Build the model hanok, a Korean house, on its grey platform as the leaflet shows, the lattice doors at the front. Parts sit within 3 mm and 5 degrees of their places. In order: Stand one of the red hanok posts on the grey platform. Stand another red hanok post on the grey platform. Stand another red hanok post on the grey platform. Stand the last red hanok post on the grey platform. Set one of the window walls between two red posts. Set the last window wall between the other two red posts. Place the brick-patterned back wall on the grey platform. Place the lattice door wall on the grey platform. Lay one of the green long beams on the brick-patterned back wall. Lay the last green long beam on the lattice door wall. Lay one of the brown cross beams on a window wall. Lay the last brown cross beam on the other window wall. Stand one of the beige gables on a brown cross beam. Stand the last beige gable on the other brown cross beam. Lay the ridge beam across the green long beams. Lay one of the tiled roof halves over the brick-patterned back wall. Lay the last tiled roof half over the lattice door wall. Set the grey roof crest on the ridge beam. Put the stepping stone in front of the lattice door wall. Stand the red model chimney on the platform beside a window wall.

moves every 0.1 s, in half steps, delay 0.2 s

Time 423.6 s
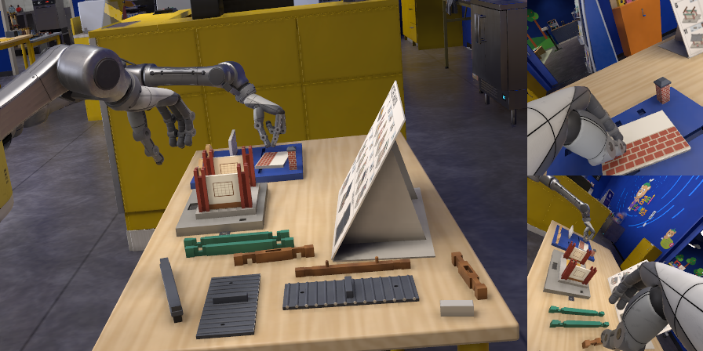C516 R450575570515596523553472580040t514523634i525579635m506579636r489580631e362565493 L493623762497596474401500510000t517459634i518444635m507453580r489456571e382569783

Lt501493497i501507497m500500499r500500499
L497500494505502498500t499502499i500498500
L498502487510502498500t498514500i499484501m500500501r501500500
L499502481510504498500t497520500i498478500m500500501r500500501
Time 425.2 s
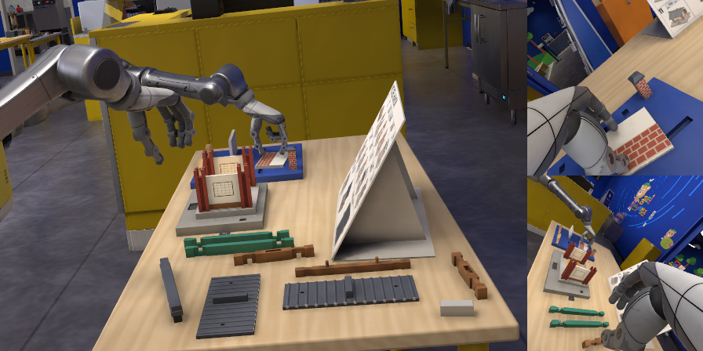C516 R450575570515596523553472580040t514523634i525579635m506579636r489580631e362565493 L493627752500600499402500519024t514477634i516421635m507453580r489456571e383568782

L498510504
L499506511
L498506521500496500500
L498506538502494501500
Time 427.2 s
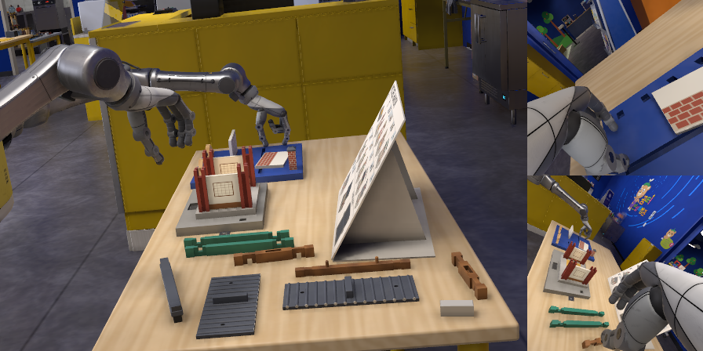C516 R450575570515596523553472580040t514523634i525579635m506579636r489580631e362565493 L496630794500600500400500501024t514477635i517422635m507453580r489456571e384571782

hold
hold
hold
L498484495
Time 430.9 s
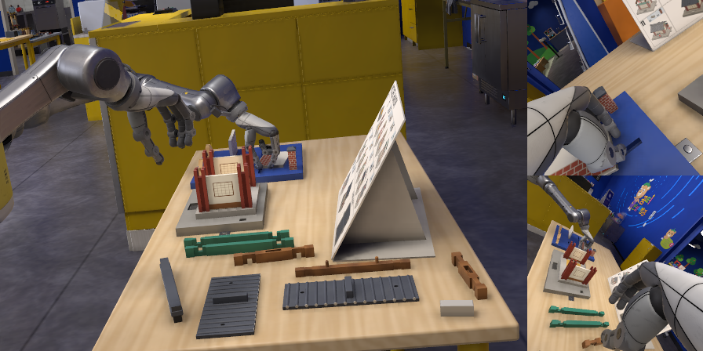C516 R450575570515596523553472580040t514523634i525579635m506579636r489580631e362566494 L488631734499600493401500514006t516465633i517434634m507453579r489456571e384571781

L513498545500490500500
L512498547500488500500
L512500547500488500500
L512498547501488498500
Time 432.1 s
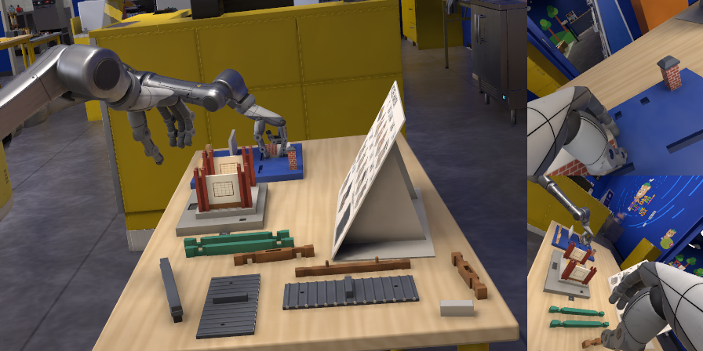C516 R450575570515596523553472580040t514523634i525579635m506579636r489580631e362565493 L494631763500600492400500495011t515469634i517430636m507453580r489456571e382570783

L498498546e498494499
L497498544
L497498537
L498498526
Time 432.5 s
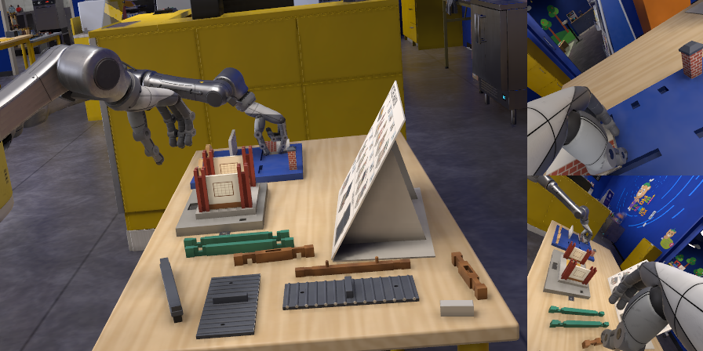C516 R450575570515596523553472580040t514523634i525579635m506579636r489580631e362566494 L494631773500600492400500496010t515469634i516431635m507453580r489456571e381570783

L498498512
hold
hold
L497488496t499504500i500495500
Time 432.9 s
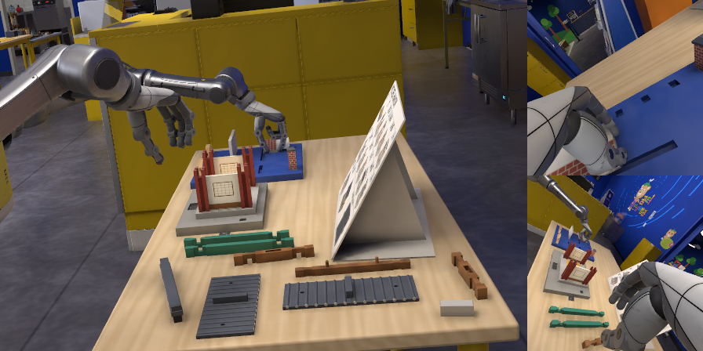C516 R450575570515596523553472580040t514523634i525579635m506579636r489580631e362566494 L494631777500600492400500495010t515469634i516431635m507453580r489456571e381570784

L498478495t499508500i500491500
L497468496t498510500i500488500
L499464502501500498500t498511500i500488500
L500470518t498511500i500489500
L501484532503502499500t498511500i500489500
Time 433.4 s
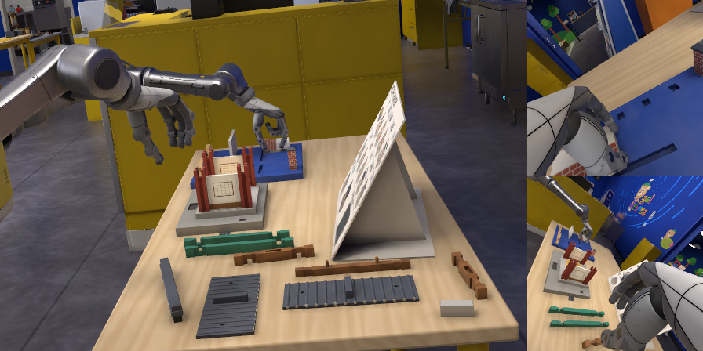C516 R450575570515596523553472580040t514523634i525579635m506579636r489580631e362566494 L494628777500600493400500495022t514476634i516423635m507453580r489456571e380568784

L502494539504502497500t498511500i500489501
L501496541504502497500t498511500i500489501
L500498543504502497500t498511500i500490500
L501498541504502497500t498511500i500490500
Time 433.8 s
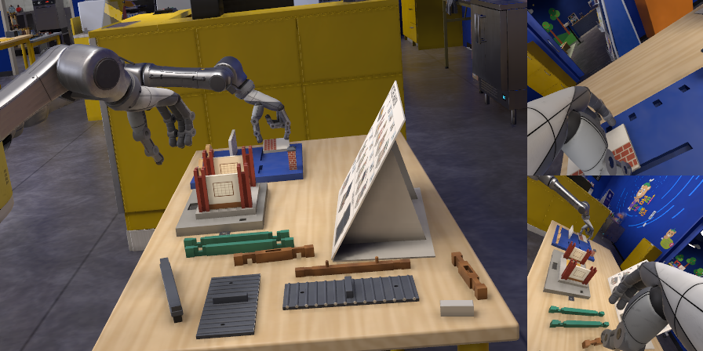C516 R450575570515596523553472580040t514523634i525579635m506579636r489580631e362566494 L495624783502600494400501496042t512489634i516408635m507453580r489456571e380567784

L501498541504502497500t499509500i500491500
L500498543504502497500
L500498543504504497500
L499498540504502497500
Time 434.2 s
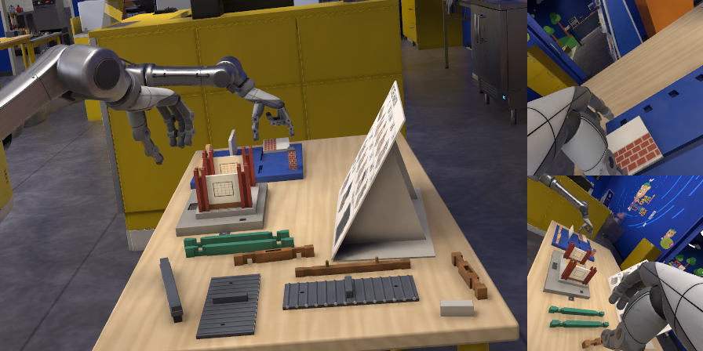C516 R450575570515596523553472580040t514523634i525579635m506579636r489580631e362566494 L496624792503600497400503498063t510503634i516394636m507453580r489456571e381568783

L500498534504502497500e515500490
L499498529504502497500
L500496518
hold
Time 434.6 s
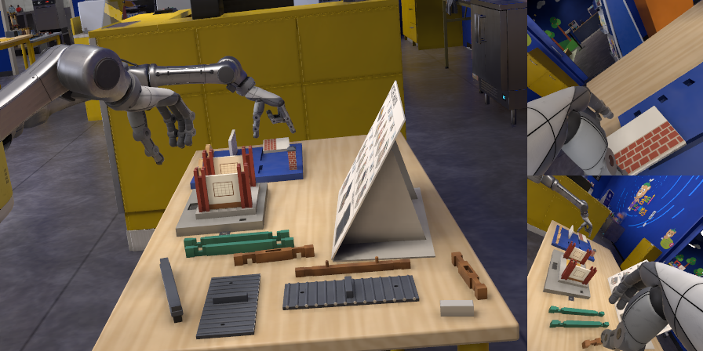C516 R450575570515596523553472580040t514523634i525579635m506579636r489580631e362566494 L496624801505600498400505500066t509505634i516392636m507453580r489456571e383569782

L498496499
hold
L498498499
L498508499
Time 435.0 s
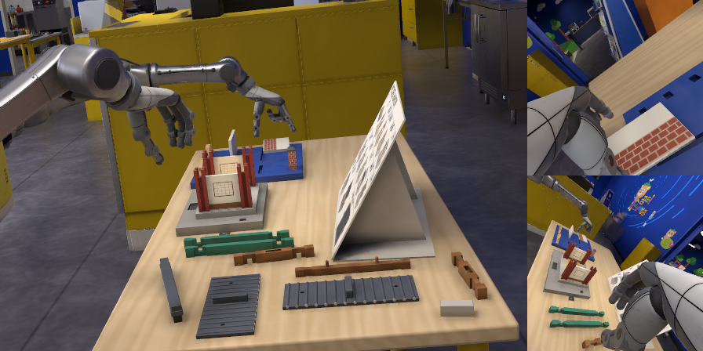C516 R450575570515596523553472580040t514523634i525579635m506579636r489580631e362565493 L496624803505600499400505501066t509505634i516392636m507453580r489456571e384569781

L498518499
L496528498
L496532498
L497530496
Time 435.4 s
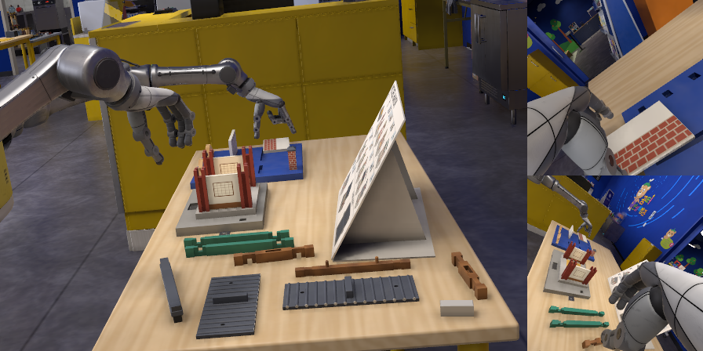C516 R450575570515596523553472580040t514523634i525579635m506579636r489580631e362565493 L496626803505600500400505501066t509505634i516392636m507453580r489456571e384570781

L499522497
L498512499
hold
L496498498
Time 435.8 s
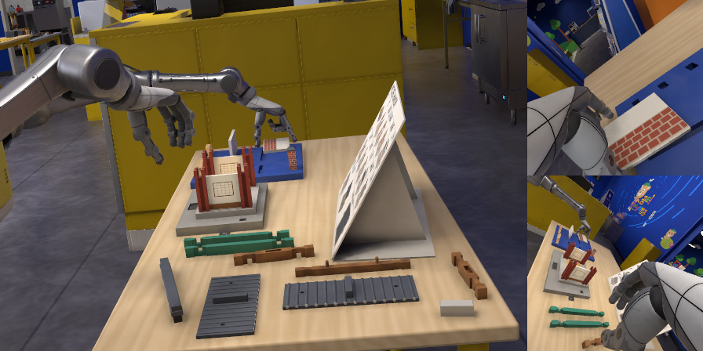C516 R450575570515596523553472580040t514523634i525579635m506579636r489580631e362565493 L496632803505600500400505501066t509505634i516392636m507453580r489456571e384573781

hold
hold
hold
Lt501497500i500503500
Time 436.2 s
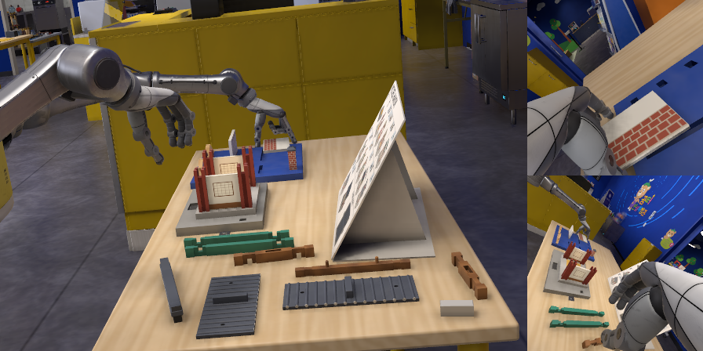C516 R450575570515596523553472580040t514523634i525579635m506579636r489580631e362565493 L496633803505600500400505501066t509505634i516392636m507453580r489456571e384574781

hold
Lt501497500i500504500
Lt501497500i500503500
Lt501497500i500504500
Lt501497500
Lt501497500i500503500
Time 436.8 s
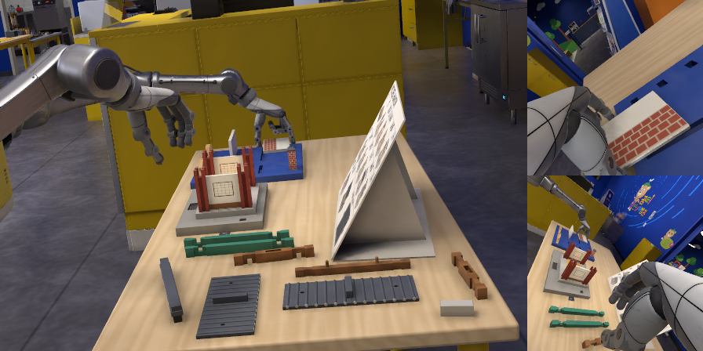C516 R450575570515596523553472580040t514523634i525579635m506579636r489580631e362565493 L496633803505600500400505501057t510499634i516399636m507453580r489456571e384574781

Lt501497500i500503500
Lt501497500i500503500
Lt501497500i500503500
Lt500501500i500499500
Lt500496500i500504500m500500499r500500499
Lt500490500i500510500m500500496r500500497
Lt500485500i500514500
Lt500486500m500500496r500500497
Lt501484500i501515500m500500497r500500497
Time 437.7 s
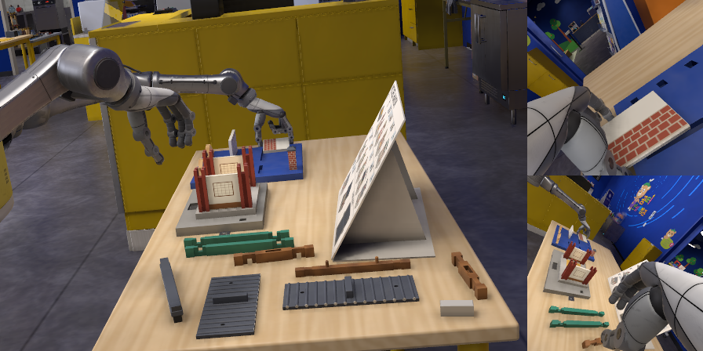C516 R450575570515596523553472580040t514523634i525579635m506579636r489580631e362565493 L496633803505600500400505501050t511495634i516404636m507453578r489456570e384574781

Lt500485500m500500497r500500497
Lt500485500m500500497r500500497
Lt500485500m500500497r500499497
Lt500485500m500500497r500499497
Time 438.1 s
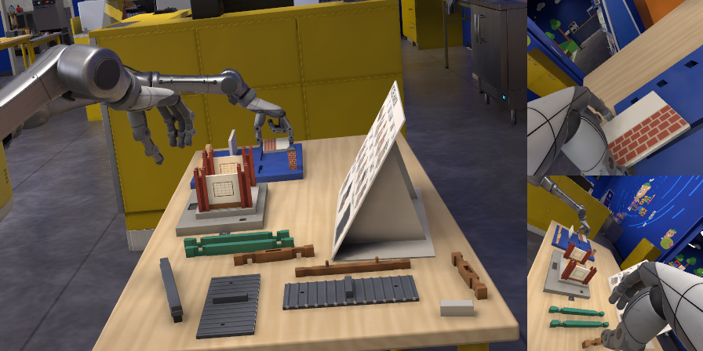C516 R450575570515596523553472580040t514523634i525579635m506579636r489580631e362565493 L496633803505600500400505501050t511494634i516404636m507453574r489456566e384574781

Lt500485500m500500497r500499497
Lt500485500m500500497
Lt500485499m500499498r500499498
Lt500485499m500499498
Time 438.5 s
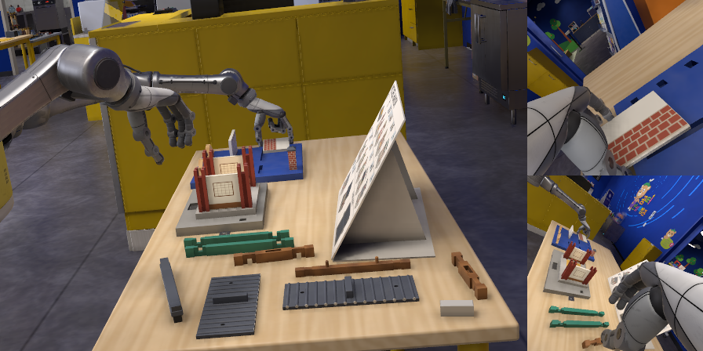C516 R450575570515596523553472580040t514523634i525579635m506579636r489580631e362565493 L496633803505600500400505501050t511494634i517404636m507453570r489455562e384574781

L498496499t500485500m500499499r500498499
L498492499t500485500
L498488499t500485500
L498484499t500485500
L498484499t500485500
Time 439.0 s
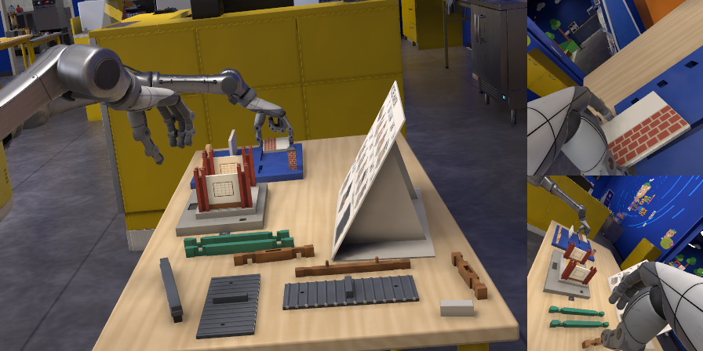C516 R450575570515596523553472580040t514523634i525579635m506579636r489580631e362565493 L496633803505600500400505501050t511494634i517404636m507452568r489453560e384574781

L496484498t500485500
L496486498t500485500
Lt500485500
Lt500485500
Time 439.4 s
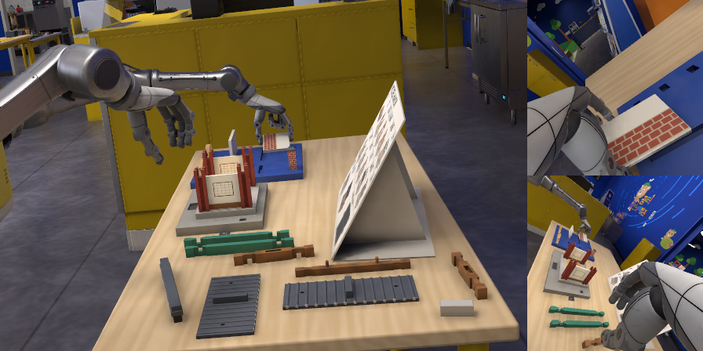C516 R450575570515596523553472580040t514523634i525579635m506579636r489580631e362565493 L496630803505600500400505501050t511494634i517404636m507452568r489453560e384572781

Lt500485500
L498496499t500485500
Lt500485500
Rt499497501i499505502m500496498r500499500 Lt500485499
Rt498487502i497516503m499481486r499485493 Lt500485499
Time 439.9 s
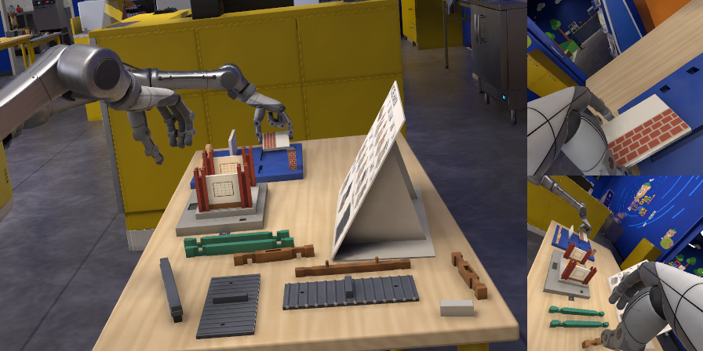C516 R450575570515596523553472580040t514523634i525579635m506579636r489580631e362565493 L496629803505600500400505501050t511494634i517404636m507452568r489453560e384572781

Rt496476501i495525501m499471466r499468474 Lt500485500
Rt496473498i494526497m500474457r500466452 Lt500485500
Rt497480497i494517496m501488465r500482455 Lt500485500
Rm501498479r501495472 Lt500485500
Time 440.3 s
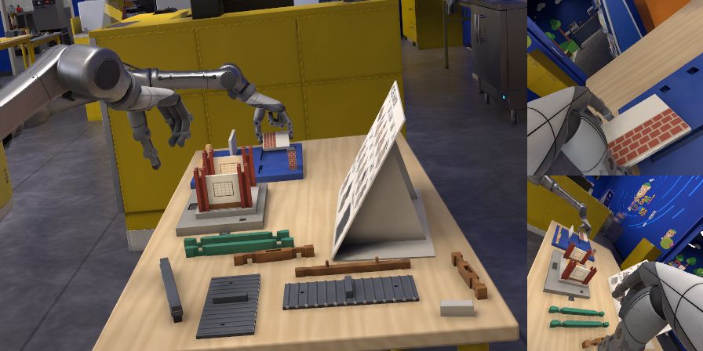C516 R450575570515596523553472580056t511505636i521600638m505553611r489554614e362565493 L496629803505600500400505501050t511494634i517404636m507452568r489453560e384572781

Rm501499493r502499489 Lt500485500
Rm500500495r501500493 Lt500485500
Rr500501495 Lt500485500
Rm500501498 Lt500485500
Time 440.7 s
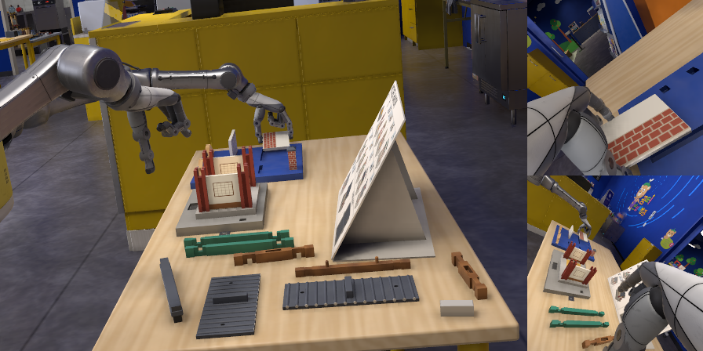C516 R450575570515596523553472580073t509490633i516612634m507546583r489542575e362565493 L496629803505600500400505501050t511494634i517404636m507452568r489453560e384572781

Lt500485500
Lt500485500
Lt500485500
Lt500485499
Lt500485499
Lt500485500
Lt500485500
Lt500485500
Lt500485500
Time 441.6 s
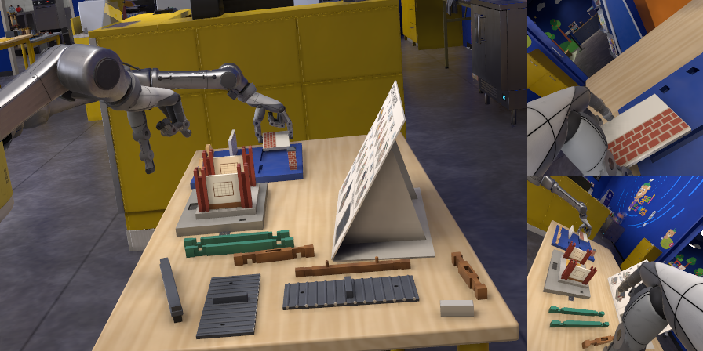C516 R450575570515596523553472580073t509490633i516612634m507547580r489544571e362565493 L496629803505600500400505501050t511494634i517404636m507452568r489453560e384572781

Lt500485500
Lt500485500
Lt499485500
Lt499485500
Lt499485500
Lt499485499
Lt499485499
Lt499485499
Lt499485500
Lt499485500
Lt499485500
Lt499485500
Lt499485500
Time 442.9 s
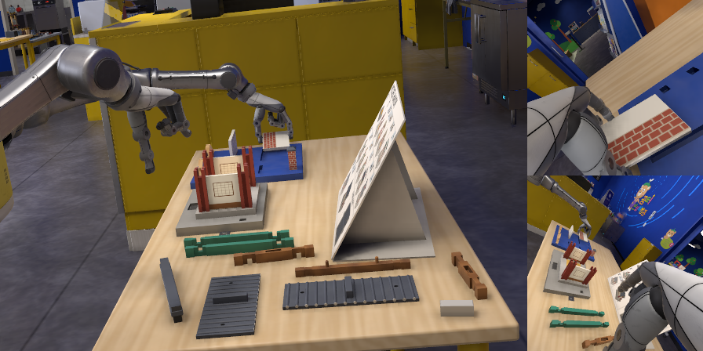C516 R450575570515596523553472580073t509490633i516612634m507547580r489544571e362565493 L496629803505600500400505501050t511494634i517404636m507452568r489453560e384572781

Rt500503500i500495501 Lt499485500
Rt501507501i500491501 L498490499t499485500
Rt501509501i500489501 L498478499t499485499
Rt501510500i500490500 L496462498t499485499
Rt502510500i500490500 L496448495t499485499
R496486503501502503500t502510500i500490500 L492434485500502500500t499485500
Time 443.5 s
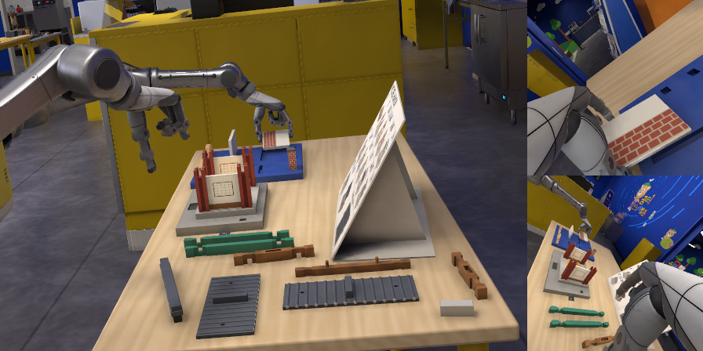C516 R450575570515596523553472580062t510496634i516603635m507547580r489544571e362565493 L496627803505600500400505501050t511494634i517404636m507452568r489453560e384571781

R499476506502506505500t502510500i500489500 L490426472498506499500t499485500
R502474517505514512500t502510500i500489500 L486424461496508498500t499485500e490462506
R504480527509522518500t502510500i500489500 L485424456496508500500t499485500
R506484532509526523500t502510500i500489500 L485424451496510500500t499485500
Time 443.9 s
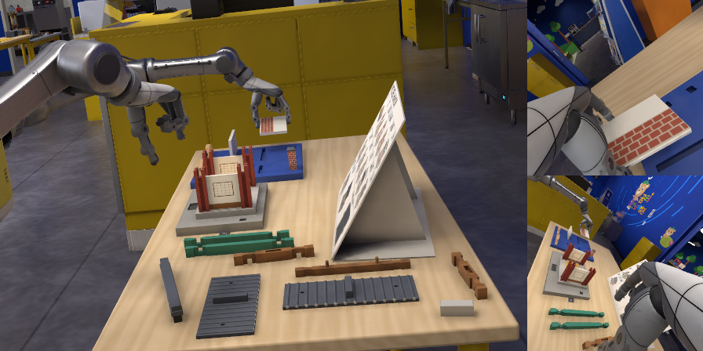C516 R450573571514596523555473579043t512509634i516590635m507547580r489544571e363565494 L496615800506600499400506503050t511494634i517404636m507452568r489453560e382566783

R505488534509528523500t501508500i500495500 L482426448494510499500t499485500
R505488534510528523500t501507500i500495500 L481428441494510499500t499485499
R505488534510528523500t499499500i500495500 L480434435495512497500t499485499
R506488532511528522500t500512498i502481496m500500498r500500498 L477442427493514496500t499485499
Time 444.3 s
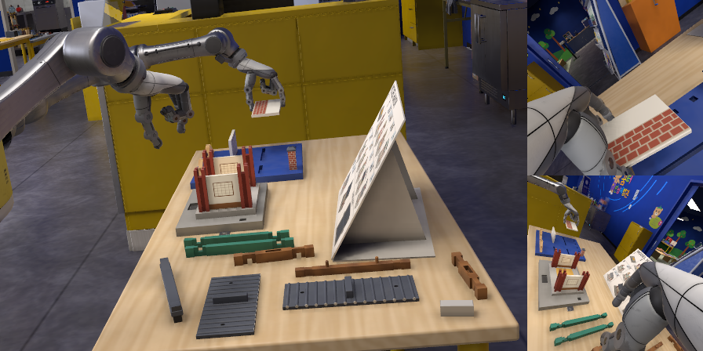C516 R451569578503596528572479566025t514521634i516577636m507547580r489544571e369563496 L493599790507600496401507509050t511494634i517404636m507452568r489453560e377558785

R505490534509528521500t500501500i500499500m499500500r501500500 L475450419490516497500t499485500
R503490533509528523500t500503500m500500501r500500501 L472456415492518498500t499485500e487482502
R505490534510528523500m500500501r500500501 L473458414493518496500t499485500e486480502
R506490532510528523500 L474460412491516495500t499485500
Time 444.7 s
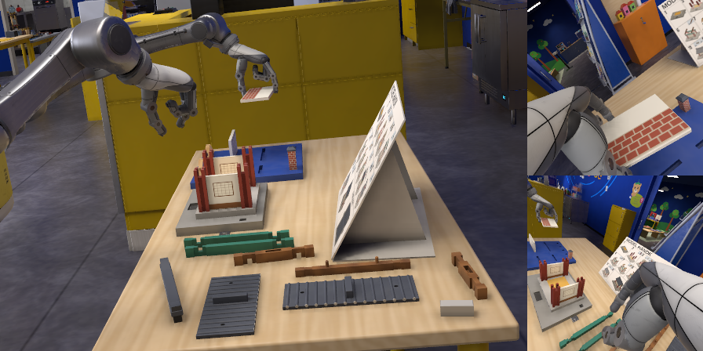C516 R452567585493593535587489548011t515529633i517565634m507547579r489544570e376562500 L488587774508599491402510518050t511494634i517404636m507452568r489453560e373554786

R503490533510528523500 L474460412491516495500t499486500
R503490533509528523500 L474460412490518497500t499486500
R505490534508528524500 L473460414490518497500t499486500
R505490534507528526500 L472462411491518495500t499486499
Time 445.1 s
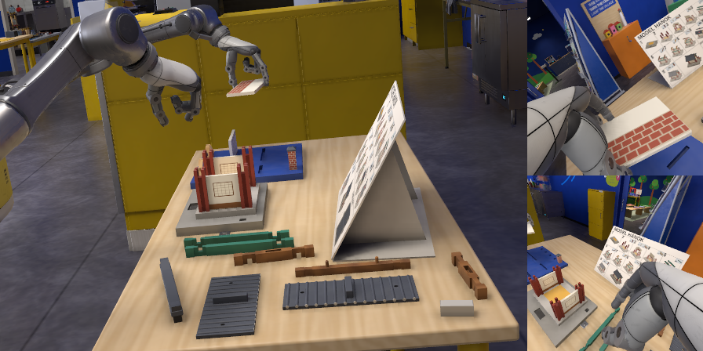C516 R453565593484588545596503529018t515527634i517574636m507547580r489544571e383560504 L483579756510598485405514529050t511494634i517404636m507452568r489453560e369550787

R505490534507526526500 L472464411491516495500t499486499
R505490534504524527500 L473468409491516495500t499486499
R505490534503522529500 L472474406492518494500t498486500e510494494
R505490534500522530500 L472482406492518494500t498486500e510494494
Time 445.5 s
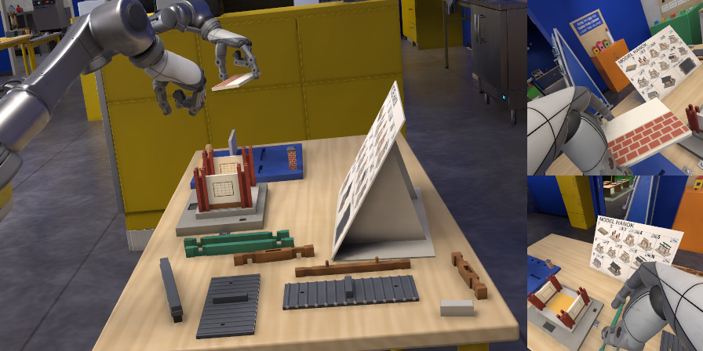C516 R455563601478582553597520509018t515527634i517574636m507547580r489544571e390558509 L477571737511597479410519540049t511494634i517404636m507452568r489453560e369549787

R505490534500522530500 L470486407492518494500t498486500
R504490536499520531500 L470490407493518492500t498486500
R504490536499518531500 L472492406491516491500t498486500
R505490534499518531500 L472494406491516491500t498486500
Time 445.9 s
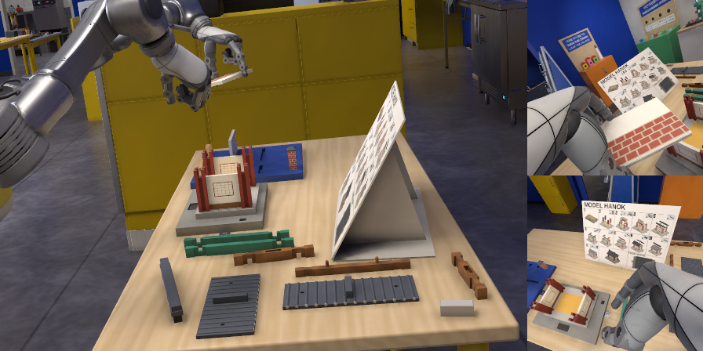C516 R456561609469575559591542494018t515527634i517574636m507547580r489544571e399554517 L471567717512595472417525550050t511494634i517404636m507452568r489453560e370548786

R505490534498520533500 L470494406493518492500t498486500
R505490534498520533500 L469494405493518492500t498485499e531504484
R505490534499518531500 L470494406490516493500t498485499e532504483
R503492533499518531500 L470494406491516491500t498486499i501515500e538508479
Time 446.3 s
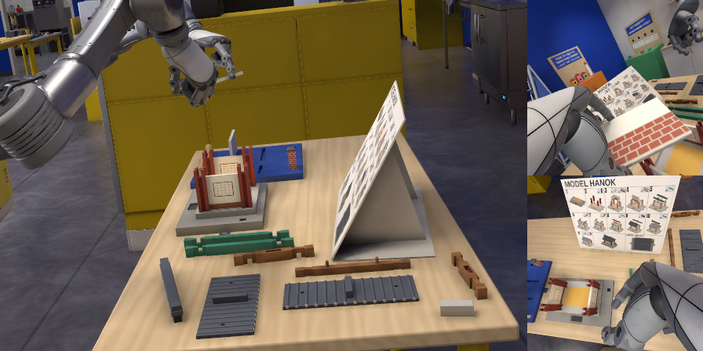C516 R457559616461566563576563482018t515527634i517574636m507547580r489544571e406550526 L466566697515593466425533558050t511494634i517404636m507452568r489453560e374549784

R503492533499518531500 L472494406493518492500t498486500e542510477
R503492533498518533500 L471494408493518492500t498486500
R502490535498518533500 L472494411493516492500t498486500
R502490535499518531500 L475494423493514492500t498485500
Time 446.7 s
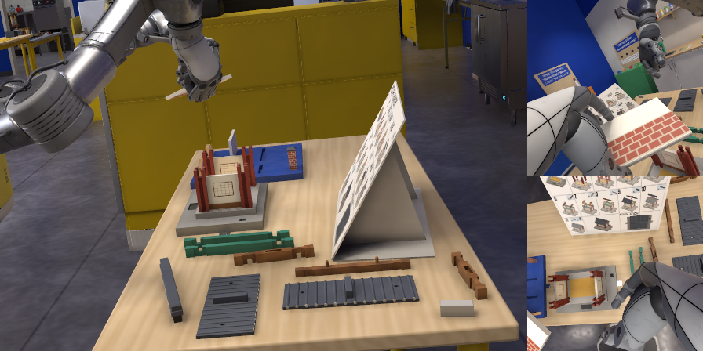C516 R458557624455556569555578472018t515527634i517574636m507547580r489544571e412547536 L460565677516590460435540565049t511494634i517404636m507452568r489453560e381550780

R502492530499518529500 L480496440494510495500t498485500
R501494523499514524500 L486496459495508497500t498485500
R501494516499508515500 L490496472t498486499
R500496509501504507500 L494498486498502499500t498485499
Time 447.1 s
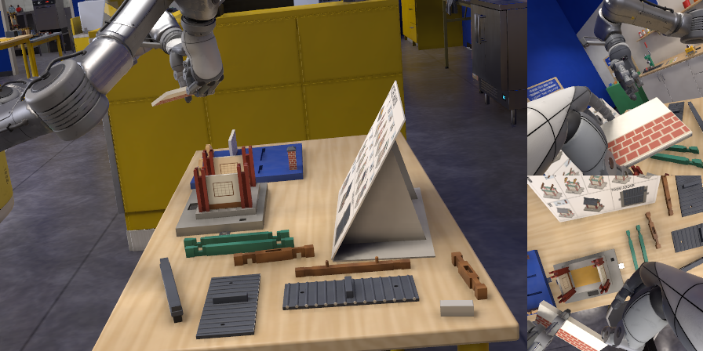C516 R459555632452546575531589465018t515527634i517574636m507547580r489544571e416545545 L455564660516588455444546569050t511494634i517404636m507452568r489453560e389552775

Lt498485499
Lt498486500
Lt498486500
Lt498486500
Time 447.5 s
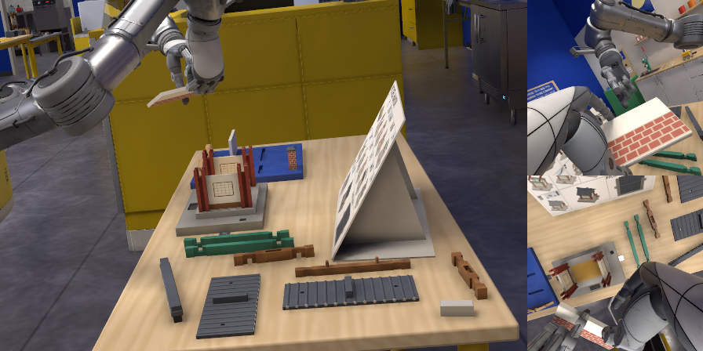C516 R460554634452542577523591464018t515527634i517574636m507547580r489544571e418544548 L454564656515587453446547570049t511494634i517404636m507452568r489453560e391553773

Lt498485500
R496498498 Lt498485500
Lt498485500
Lt498485499
Lt498485499
Lt498485499
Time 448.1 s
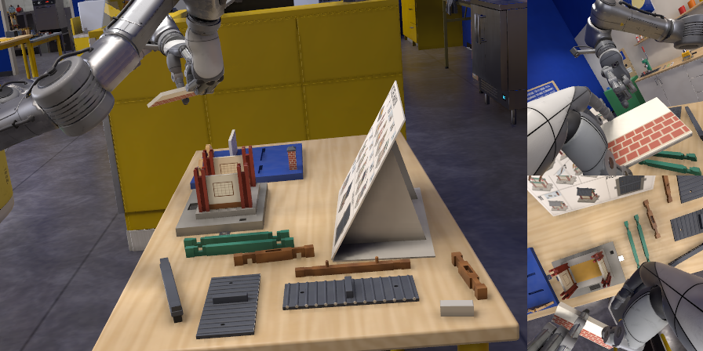C516 R459554634452542577523591464018t515527634i517574636m507547580r489544571e418544548 L454564656515587453446547570050t511494634i517404636m507452568r489453560e391553773

Lt498486500
R495502502 Lt498486500
R489508508504500497500 Lt498486500
R484514517507498495500 Lt499485500
R482518522509498496500 Lt499485500
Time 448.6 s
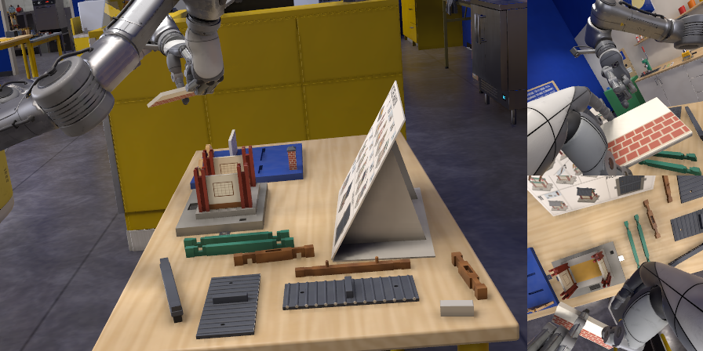C516 R459555634452542577523591464018t515527634i517574636m507547580r489544571e418544548 L454564657515587453446547570050t511494634i517404636m507452568r489453560e391553773

R480518526508498497500 Lt499485500
R481516528 Lt499485500
R481512528 Lt499485499
R482512526501500498500 Lt499485499
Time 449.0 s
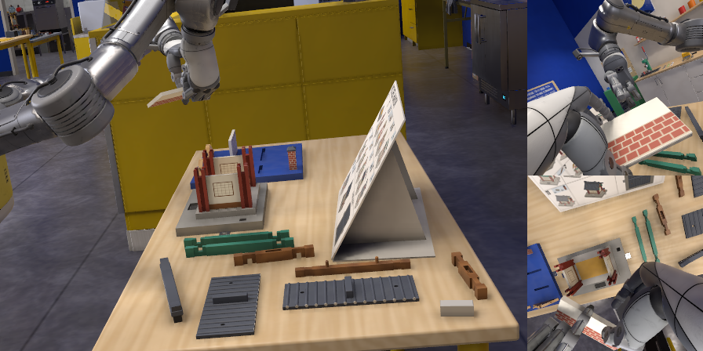C516 R456559639452539579526592470018t515527634i517574636m507547580r489544571e418548545 L454564656515587453446547570050t511494634i517404636m507452568r489453560e391553773

R483512523 Lt499486499
R484510518 Lt499486500
R488506514 Lt499486500
Lt499486500
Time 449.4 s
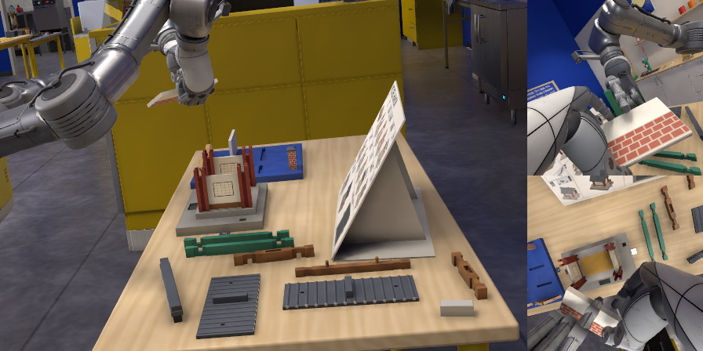C516 R453562645452539579527592470018t515527634i517574636m507547580r489544571e418549546 L454564657515587453446547570049t511494634i517404636m507452568r489453560e391553773

Lt499485500
R496498498 Lt499485500
Lt499485500
Rt501503500i500497500 Lt499486500
Rt501505500i500495500 Lt499486500
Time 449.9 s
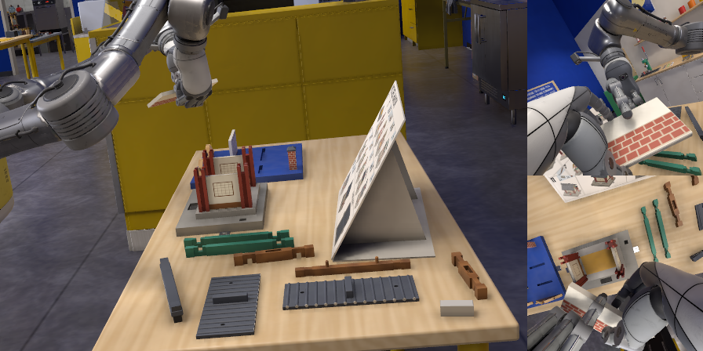C516 R451562647453539579527592470018t515527634i517574636m507547580r489544571e419550547 L454564657515587453446547570050t511494634i517404636m507452568r489453560e391553773

Ri500495500 Lt499485500
Rt501504501i500494500 Lt499485500
Ri500494500 Lt499485500
Rt500503500i500494500 Lt499485499
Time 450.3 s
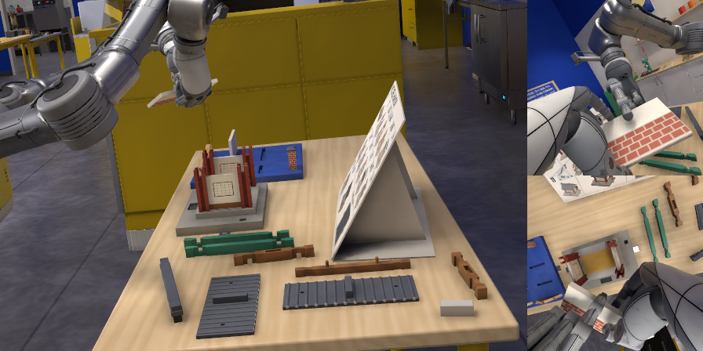C516 R451562647453539579527592470011t515531634i517569636m507547580r489544571e419550547 L454564657515587453446547570050t511494634i517404636m507452568r489453560e391553773

Rt501506500i501494500 Lt499485499
Ri501494500 Lt499485500
Rt501505500i501494500 Lt499486500
Rt501505500i501494500 Lt499486500
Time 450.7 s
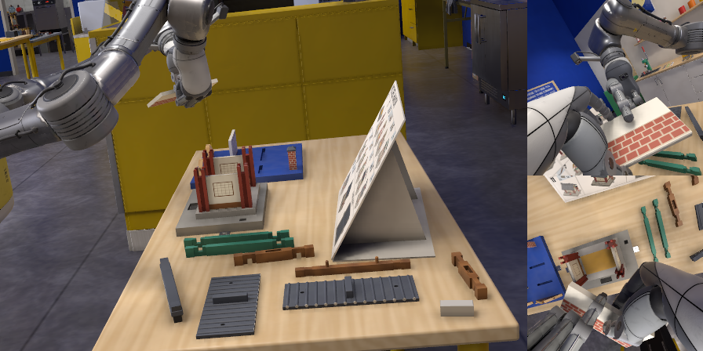C516 R451562647453539579527592470002t516536635i517562636m507547580r489544571e419550547 L454564657515587453446547570049t511494634i517404636m507452568r489453560e391553773

Rt500504499i500496499 Lt499485500
Rt501510497i501490496m500500498r500500498 Lt499485500
Rt502516494i503484493m500500496r500500497 Lt499485500
Rt502518493i503483492r500500497 Lt499485500
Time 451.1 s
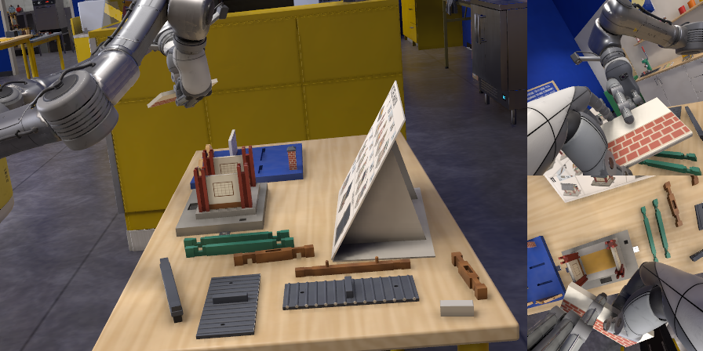C516 R451562647453539579527592470000t516538635i517559636m507547580r489544571e419550547 L454564657515587453446547570050t511494634i517404636m507452568r489453560e391553773

Rt502518494i503482493m500500497r500500497 Lt499485500
Rt502518494m500500497r500500497 Lt499486499
Rt501518494m500500497r500500497 Lt499485499
Rt501518494m500500497r500500497 Lt499485499
